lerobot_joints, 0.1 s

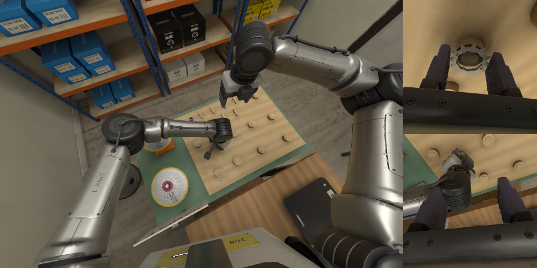R joints 89 43 -78 115 94 -101 71, 460 -170 312, 0 0 -100, 3 -100 0, 69. L joints 74 -3 -107 88 75 -74 41, 395 -128 40, 0 0 -100, 82 58 0, 50. Torso joints 392. Base. Camera 215 -11 687, 35 -7 -93, -19 -98 0
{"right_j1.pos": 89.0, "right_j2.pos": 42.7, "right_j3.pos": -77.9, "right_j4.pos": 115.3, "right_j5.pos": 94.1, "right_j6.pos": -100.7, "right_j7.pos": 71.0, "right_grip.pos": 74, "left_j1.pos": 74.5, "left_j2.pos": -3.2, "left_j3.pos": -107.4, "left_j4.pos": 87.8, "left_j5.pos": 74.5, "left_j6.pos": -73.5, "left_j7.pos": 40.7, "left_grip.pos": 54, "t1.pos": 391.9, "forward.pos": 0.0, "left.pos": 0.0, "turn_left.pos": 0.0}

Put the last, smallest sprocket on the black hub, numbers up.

{"right_j1.pos": 89.0, "right_j2.pos": 42.7, "right_j3.pos": -77.9, "right_j4.pos": 115.3, "right_j5.pos": 94.1, "right_j6.pos": -100.7, "right_j7.pos": 71.0, "right_grip.pos": 74, "left_j1.pos": 75.9, "left_j2.pos": -2.8, "left_j3.pos": -106.1, "left_j4.pos": 89.5, "left_j5.pos": 75.6, "left_j6.pos": -74.9, "left_j7.pos": 41.4, "left_grip.pos": 45, "t1.pos": 391.9, "forward.pos": 0.0, "left.pos": 0.0, "turn_left.pos": 0.0}
